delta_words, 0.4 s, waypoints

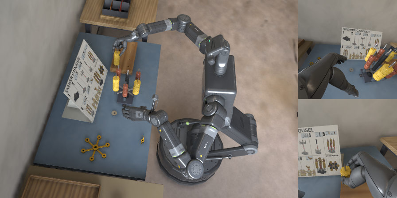R -40 1469 1401, -29 77 -58, -90 0 44, 19, tips 14 22 124, 15 69 125, 7 43 69, -10 41 61, -21 39 55. L 83 1410 940, -4 72 69, 100 0 6, 96, tips 15 12 123, 21 -106 124, 4 -106 125, -13 -107 122, -28 -104 102. Base. Camera 1626, 9 81 58, 99 -11 0

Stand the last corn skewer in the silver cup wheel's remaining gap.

R right 1 up 55 near 3 tipaway 0 close 15t501510498i501489498m500500497r500500496l500501498 L right 0 B500500500
